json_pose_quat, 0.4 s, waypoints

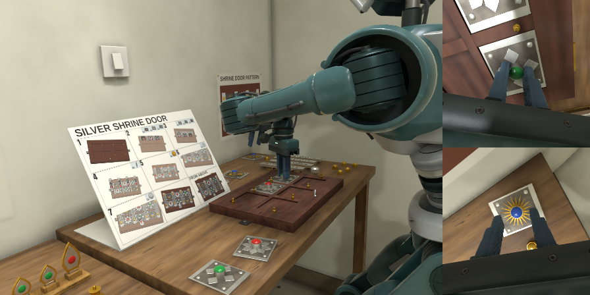R 669 -389 70, 32 -11 -94, -34 -94 0, 38. L 386 -107 41, 0 0 -100, 87 -50 0, 21. Base. Camera -88 834 359, 60 -77 -21, -80 -60 -5
{"right": {"position": [0.669, -0.389, 0.070], "rotation": [0.028, 0.970, -0.168, 0.170], "gripper": 0.038}, "left": {"position": [0.386, -0.107, 0.041], "rotation": [0.002, 0.865, 0.502, -0.002], "gripper": 0.021}, "base": [0.000, 0.000, 0.000]}

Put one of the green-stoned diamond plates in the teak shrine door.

{"right": {"position": [0.671, -0.388, 0.066], "rotation": [0.027, 0.971, -0.166, 0.170]}, "left": {"position": [0.386, -0.107, 0.040], "rotation": [0.002, 0.865, 0.502, 0.000], "gripper": 0.033}}
